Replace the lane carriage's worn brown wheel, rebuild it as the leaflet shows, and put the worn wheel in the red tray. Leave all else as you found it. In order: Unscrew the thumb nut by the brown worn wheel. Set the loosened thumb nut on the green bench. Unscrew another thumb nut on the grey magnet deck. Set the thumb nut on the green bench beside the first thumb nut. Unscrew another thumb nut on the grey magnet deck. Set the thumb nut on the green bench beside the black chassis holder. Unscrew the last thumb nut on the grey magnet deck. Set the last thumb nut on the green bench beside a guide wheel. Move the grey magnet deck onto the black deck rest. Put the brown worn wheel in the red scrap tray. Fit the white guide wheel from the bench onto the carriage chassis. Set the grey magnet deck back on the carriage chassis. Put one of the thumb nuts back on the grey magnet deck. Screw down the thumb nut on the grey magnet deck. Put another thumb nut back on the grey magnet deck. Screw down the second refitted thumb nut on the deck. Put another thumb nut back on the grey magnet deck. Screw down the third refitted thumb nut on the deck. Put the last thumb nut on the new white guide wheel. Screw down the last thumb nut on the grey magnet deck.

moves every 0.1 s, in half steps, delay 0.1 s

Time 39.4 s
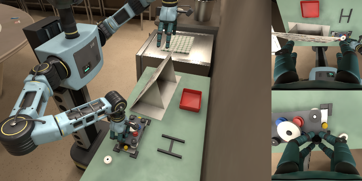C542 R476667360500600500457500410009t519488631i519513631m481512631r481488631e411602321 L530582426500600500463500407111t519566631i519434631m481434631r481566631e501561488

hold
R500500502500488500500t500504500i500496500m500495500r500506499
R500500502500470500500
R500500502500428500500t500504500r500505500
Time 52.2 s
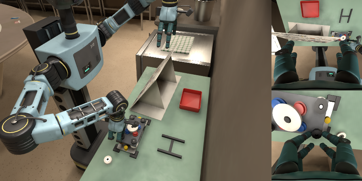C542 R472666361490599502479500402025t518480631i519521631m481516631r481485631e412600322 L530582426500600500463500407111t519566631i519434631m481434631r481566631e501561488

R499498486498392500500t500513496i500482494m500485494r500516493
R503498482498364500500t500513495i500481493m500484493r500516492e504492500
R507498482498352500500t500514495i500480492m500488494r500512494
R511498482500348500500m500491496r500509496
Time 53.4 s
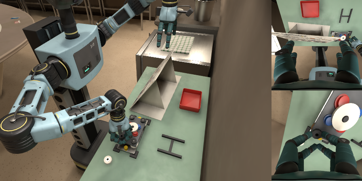C542 R477665356502599490598500522020t519483630i519518631m481507628r481495627e412599322 L530582426500600500463500407111t519566631i519434631m481434631r481566631e501561488

hold
hold
hold
R498482502
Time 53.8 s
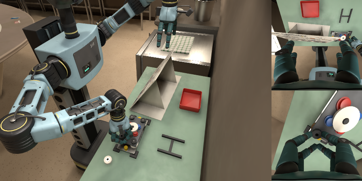C542 R477665356502599489597500524020t519483630i519518631m481507628r481495627e412599322 L530582426500600500463500407111t519566631i519434631m481434631r481566631e501561488

R500468494500504500500
R513466460500522500500
R529472421500544500500
R542484387500564500500
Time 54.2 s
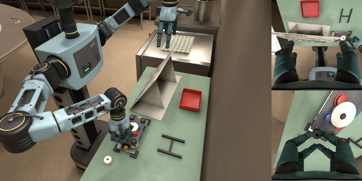C542 R479661351502599489599500516020t519483630i519518631m481507628r481495627e411598321 L530582426500600500463500407111t519566631i519434631m481434631r481566631e501561488

R547494372500572500500
R547508370500572500500
R542526379498568498500
R531558413498550498500
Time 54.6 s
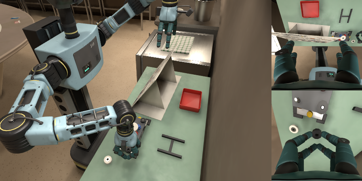C542 R486662331497600491598501479019t519483630i519518631m481507628r481495627e413599322 L531582426500600500463500407111t519566631i519434631m481434631r481566631e501561488

R518582447496532498500e528520503
R509590474e524518503
R502578490
R500552498498502498500
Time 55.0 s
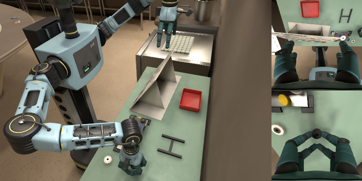C542 R489674324496599490594500465019t519483630i519518631m481507628r481495627e416601322 L531582426500600500463500407111t519566631i519434631m481434631r481566631e501561488

R498528502
hold
hold
hold
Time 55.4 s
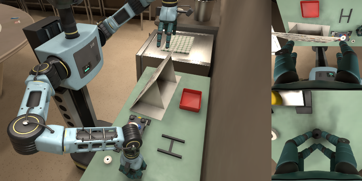C542 R488678324497599490594500465019t519483630i519518631m481507628r481495627e417602322 L530582426500600500463500407111t519566631i519434631m481434631r481566631e501561488

hold
R500496502t500510497i501485495m500493497r500507497
Rt500503499i500495499m500498499r500502499
R500494502t500499500i500501500m500501500r500499500
R498488502t500497500i500503500m500503500r500497500
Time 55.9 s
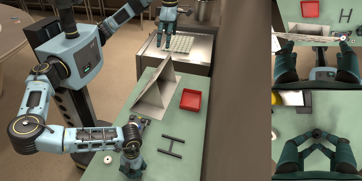C542 R489677324497599490594500465022t519482631i519520631m481508628r481494628e417602322 L530582426500600500463500407111t519566631i519434631m481434631r481566631e501561488

R498462504t500495500i500505499m500505500r500495500
R498432508500504500500t500493500i500507500m500512502r500486502
R497414532500518500500t500495500i500504500m500513502r500486503
R494414564500536500500t500498500i500501500m500511502r500487502
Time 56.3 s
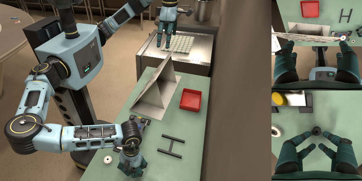C542 R489670325497599490593499463034t519475631i519525631m481517629r481484629e415600322 L530582426500600500463500407111t519566631i519434631m481434631r481566631e501561488

R490438600500558502500i500499500r500492501
R489464626500574502500m500504501r500495501
R489492632500576502500e540492509
R490512620500570500500m500502501e544500512
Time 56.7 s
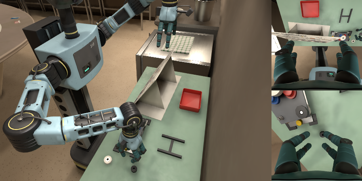C542 R487662341494599491576499435033t519475631i519525631m481523630r481476631e418598323 L530582426500600500463500407111t519566631i519434631m481434631r481566631e501561488

R491524586502550500500e532500509
R494530550
R495522522
hold
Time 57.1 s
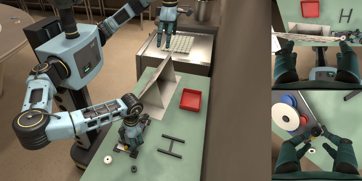C542 R487666352492599493560500420033t519475631i519525631m481524631r481476631e422599324 L531582426500600500463500407111t519566631i519434631m481434631r481566631e501561488

R498504504
hold
hold
Rt500505500i500495500m500494500r500505500
R498500504t500504500i500496499m500495499r500504499
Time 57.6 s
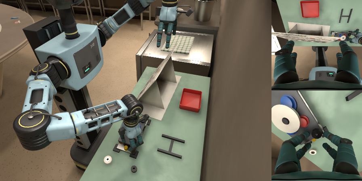C542 R487667352492599494560500420032t519476631i519524631m481524631r481476631e422599324 L530582426500600500463500407111t519566631i519434631m481434631r481566631e501561488

Rt500513496i500479493m500478492r500521493
Rt500504500i500496500m500495500r500504500
R500498502500496500500t500500501i500502501m500498501r500502501
R500498502500490500500t500498501i500501501m500504503r500497503
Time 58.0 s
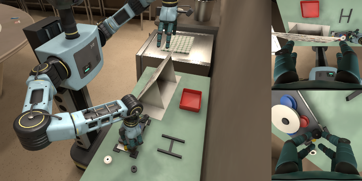C542 R487667352492599494560500420023t519481631i519520631m481513629r481486629e422599324 L531582426500600500463500407111t519566631i519434631m481434631r481566631e501561488

R502498500500478500500t500512495i500479492m500483493r500517493
R502500498500462500500t500525487i500461478m500466478r500535478
R504498496500444500500t500531482i500454467m500460467r500540467
R508498496498424500500t500529483i500457468m500468473r500532474
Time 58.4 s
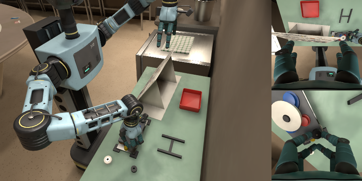C542 R487667351493599493572500431018t519483629i519518630m481504626r481495626e422599324 L531582426500600500463500407111t519566631i519434631m481434631r481566631e501561488

R512498496498398500500t500530484i500456468m500468474r500532474
R516498497500374500500i500455467e500496500
R520498499500358500500t499530483m500468473e500496500
R522498503500348500500e498492500
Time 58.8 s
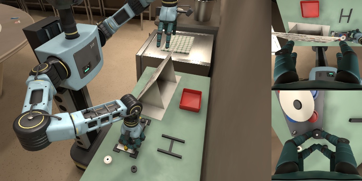C542 R489667350498599490598500483018t520484629i519517630m481504626r481495626e422599324 L530582426500600500463500407111t519566631i519434631m481434631r481566631e501561488

R520496507500346500500
R520498511500346500500
R517498517500346500500t499529484i500456467m500468474
R513498518498346500500
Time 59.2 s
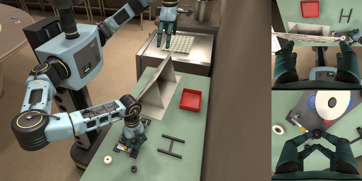C542 R493667351506599492580500560018t519484629i519517630m481504626r481495626e421599323 L531582426500600500463500407111t519566631i519434631m481434631r481566631e501561488

R511498522498346500500e500500500
R507498524498346500500e500500500
R503498526500346500500e500496500
R499498524500354500500
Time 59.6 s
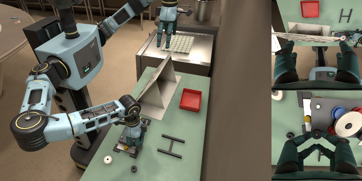C542 R495667354510599498512500599018t518483629i519517630m481504626r481495626e420599323 L530582426500600500463500407111t519566631i519434631m481434631r481566631e501561488

R497498520500392500500
R495498514500436500500
hold
R498498506
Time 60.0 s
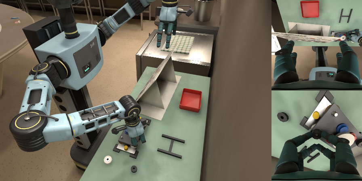C542 R494667356510599504465500594018t518483629i519517630m481504626r481495626e420599323 L531582426500600500463500407111t519566631i519434631m481434631r481566631e501561488

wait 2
R498496504t501523489i500464478m500474482r500526482
Rt500508497i500486495m500490495r500509495
R498494504t500499500i500501500m500501500r500499500
R498492502500506500500t499497500i500503500m500503500r500497500
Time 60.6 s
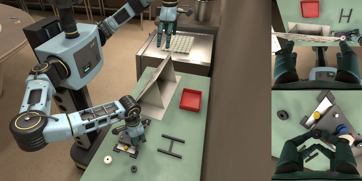C542 R494667356509599504464500593020t518482630i519518630m481505627r481494627e420599323 L531582426500600500463500407111t519566631i519434631m481434631r481566631e501561488

R500480498498538504500t500497500i500504500m500503500r500497500
R502472492498570506500m500502500
R502474492498570506500i500501500
Rt500501500i500501500m500509502r500492502
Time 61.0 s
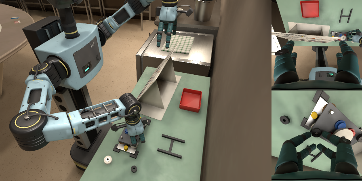C542 R495664355508600501489500599027t518479630i519521630m481508627r481491627e421598323 L530582426500600500463500407111t519566631i519434631m481434631r481566631e501561488

R500492498500522502500t500500501m500512503r500489503
Rt500499501i500501500m500512503r500489503
R498496502t500498501m500508502r500492502
Rm500505502r500495502
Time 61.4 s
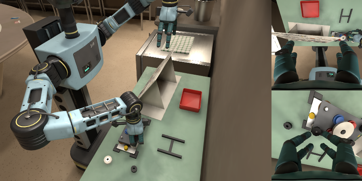C542 R495663355507600500498500600028t518478631i519522631m481520630r481480630e421598324 L530582426500600500463500407111t519566631i519434631m481434631r481566631e501561488

R498498504500508500500t500505500i500495500m500497501r500503501
R494500502500544502500t500508501i500492501m500494501r500506501e506496502
R488500502500588506500t500508498i500488497m500487496r500512497
R484500501502624506500t500503500i500497500m500496500r500503500
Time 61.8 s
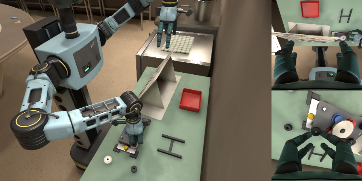C542 R494663355506600499516500599015t518484631i519516631m481516631r481484631e422598324 L530582426500600500463500407111t519566631i519434631m481434631r481566631e501561488

R482500501504642508500t500502499i500497499m500497499r500503499e506496502
R480500501506648506500t500514495i500481492m500481492r500519492e498494500
R480500501506650506500t500503501i500498501m500499501r500501501
R484500501506652504500t500508497i500487495m500487495r500513495
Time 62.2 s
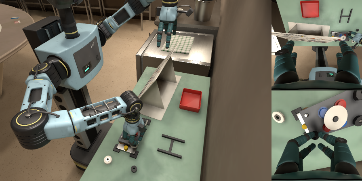C542 R491663355501600499579500561000t518492628i519506627m481506628r481493628e422597324 L531582426500600500463500407111t519566631i519434631m481434631r481566631e501561488

R490498502504652502500t500495502i500506503m500505502r500495502
R496500502502652500500t500497501m500505502r500495502
R498500502500652500500t500496502i500507503e500496500
R498500502500654500500
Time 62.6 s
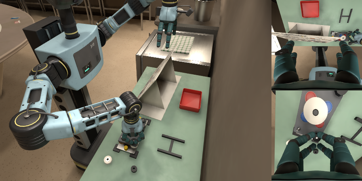C542 R490663355500600500599500485005t518489630i519510630m481510630r481489630e421598323 L530582426500600500463500407111t519566631i519434631m481434631r481566631e501561488

R498498502500654500500
R498498502500654500500
R498500502500652500500e506498502
R498502502500652500500
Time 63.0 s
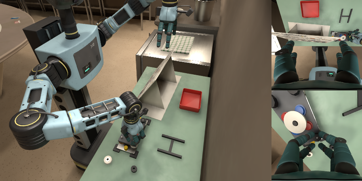C542 R490664355500600500557500418008t518488631i519512631m481512631r481488631e421597324 L530582426500600500463500407111t519566631i519434631m481434631r481566631e501561488

R500504502500652500500
R498508502500654500500
R498512502498654500500e502500500
R498514502498654500500
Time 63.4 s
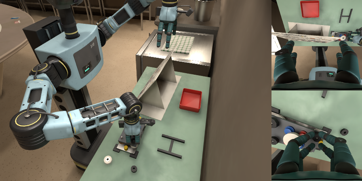C542 R490665355500600500480500402008t518488631i519512631m481512631r481488631e421598324 L531582426500600500463500407111t519566631i519434631m481434631r481566631e501561488

R500516502498646500500
R500510502500608500500
hold
hold
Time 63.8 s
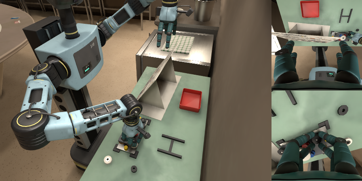C542 R490667355500600500425500433008t518488631i519512631m481512631r481488631e422598324 L531582426500600500463500407111t519566631i519434631m481434631r481566631e501561488

R498500502
hold
hold
R498498502498490500500t500504500i500496500m500496500r500504500
R498498502498472500500
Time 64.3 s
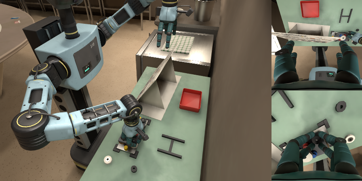C542 R490667355500600500423500436008t518488631i519512631m481512631r481488631e421598324 L530582426500600500463500407111t519566631i519434631m481434631r481566631e501561488

R498498502498432500500t500504500i500496500m500496500
R498498502500394500500t500505500i500495500m500496500r500504500e500494500
R498500502500364500500m500496500r500504500
R498498504500350500500i500496500r500504500
